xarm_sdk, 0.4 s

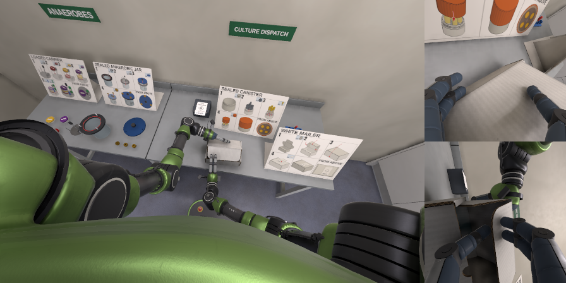R 407 64 951, 96 13 26, -26 -3 97, 15, tips 0 -16 145, 12 16 147, -12 17 146. L 545 39 932, 24 -64 -73, -46 -74 50, 98, tips 0 59 145, 12 -58 147, -12 -54 147. Base. Camera 95 12 1789, 44 8 -89, 18 -98 0
right.set_servo_cartesian([407.0, 63.5, 951.4, 75.1, 0.1, 97.9])
right.set_gripper_position(102)
right.move_thumb(0.0, -15.7, 145.4)
right.move_index(11.5, 16.2, 146.5)
right.move_middle(-11.5, 16.8, 146.4)
left.set_servo_cartesian([544.9, 38.8, 931.8, 145.7, -28.2, -14.0])
left.set_gripper_position(659)
left.move_thumb(0.0, 58.9, 145.5)
left.move_index(11.5, -58.5, 146.7)
left.move_middle(-11.5, -53.6, 147.4)
base.move(0.0, 0.0, 0.0)

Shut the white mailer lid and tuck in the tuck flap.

right.set_servo_cartesian([406.7, 63.1, 949.7, 93.8, 0.4, 97.9])
right.set_gripper_position(574)
right.move_thumb(0.0, -44.5, 145.4)
right.move_index(11.5, 58.2, 142.8)
right.move_middle(-11.5, 58.9, 142.8)
left.set_servo_cartesian([544.4, 38.6, 931.6, 145.7, -28.2, -13.4])
left.set_gripper_position(662)
left.move_thumb(0.0, 59.1, 145.8)
left.move_index(11.5, -58.4, 146.8)
left.move_middle(-11.5, -54.7, 147.4)
